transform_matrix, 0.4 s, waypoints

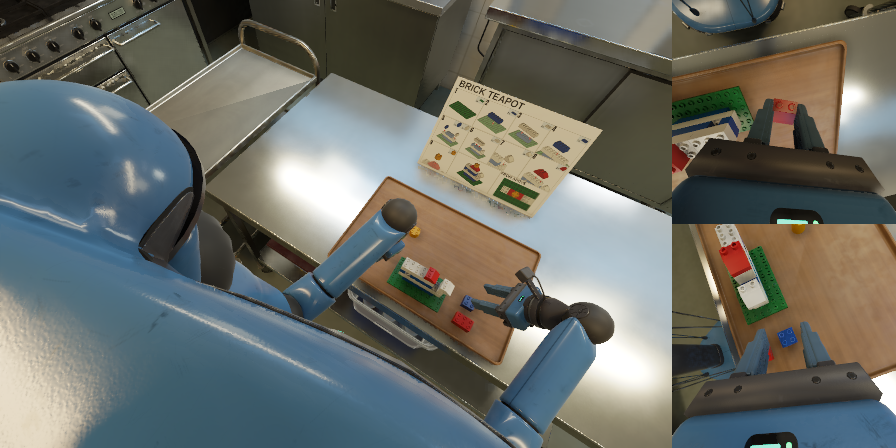R 476 -147 944, 13 59 -80, 98 -22 0, 46. L 430 146 935, 1 13 -99, 35 93 13, 31. Base. Camera 84 38 1696, 41 28 -87, 57 -82 0
right matrix: 0.174 0.975 0.134 0.476 0.778 -0.220 0.588 -0.147 0.604 0.002 -0.797 0.944; gripper: 0.046
left matrix: -0.935 0.354 0.010 0.430 0.352 0.927 0.133 0.146 0.038 0.128 -0.991 0.935; gripper: 0.031
base: 0.000 0.000 0.000

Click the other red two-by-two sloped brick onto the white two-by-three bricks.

right matrix: 0.243 0.952 0.187 0.485 0.751 -0.307 0.585 -0.186 0.614 -0.001 -0.789 0.932
left matrix: -0.932 -0.363 0.003 0.439 -0.360 0.924 -0.128 0.102 0.044 -0.120 -0.992 0.967; gripper: 0.000
